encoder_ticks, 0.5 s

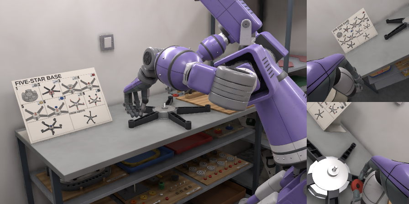R joints -17 123 24 110 -117 34 -113, 544 -315 91, 0 -1 -100, 100 -3 0, 17, tips 17 24 107, 18 67 108, 6 46 63, -11 43 56. L joints 92 107 -48 133 95 -61 19, 380 338 222, 0 0 -100, -97 24 0, 0, tips 14 -41 123, 22 -50 125, 4 -50 125, -13 -51 122. Torso joints 388. Base. Camera -179 1252 582, 46 -84 -29, -88 -47 -4
1854,3447,2319,3303,713,2438,765,17,17,24,107,18,67,108,6,46,63,-11,43,56,3097,3260,1504,3566,3126,1355,2266,0,14,-41,123,22,-50,125,4,-50,125,-13,-51,122,388,0,0,2048

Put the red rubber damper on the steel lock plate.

1767,3572,2382,3253,738,2370,759,2,17,27,105,19,61,106,6,45,63,-11,43,56,3097,3260,1503,3566,3127,1356,2266,0,15,-44,123,21,-48,125,4,-49,124,-13,-51,122,388,0,0,2048
